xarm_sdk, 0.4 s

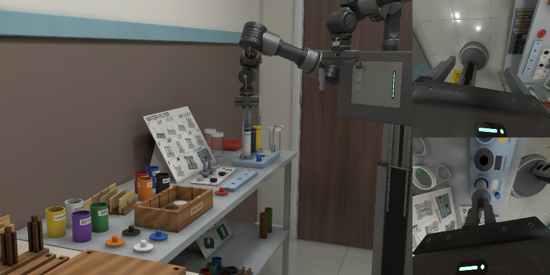R 259 -592 204, 0 0 -100, -73 68 0, 12. L 452 81 407, 0 0 -100, 26 -97 0, 110. Base. Camera 1800 1143 528, -59 -79 -17, -80 60 0
right.set_servo_cartesian([259.0, -591.7, 203.8, -180.0, 0.2, -133.0])
right.set_gripper_position(95)
left.set_servo_cartesian([452.4, 80.7, 407.3, -179.8, -0.1, 15.0])
left.set_gripper_position(850)
base.move(0.0, 0.0, 0.0)

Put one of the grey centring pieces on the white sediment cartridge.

right.set_servo_cartesian([258.9, -592.0, 194.0, -179.9, 0.1, -133.0])
right.set_gripper_position(3)
left.set_servo_cartesian([452.2, 80.9, 407.4, -179.8, -0.1, 15.0])
base.move(-0.1, 0.0, 0.0)
